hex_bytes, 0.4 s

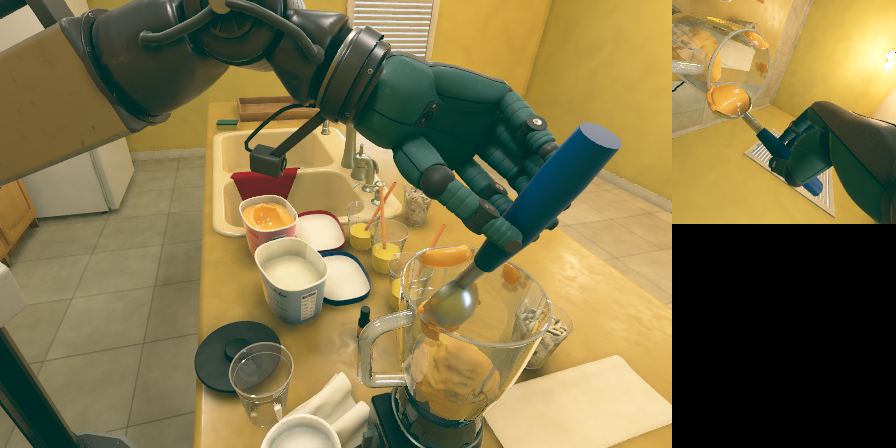R 126 130 209, 52 39 -76, 77 18 62, 17, tips 16 29 122, 21 61 122, 4 60 123, -11 56 119, -27 57 107. Camera 1480, 2 54 84, 100 -3 0

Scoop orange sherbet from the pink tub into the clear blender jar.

7297F97E07FE91F846FBA800800800800800800800800800800800800800800800
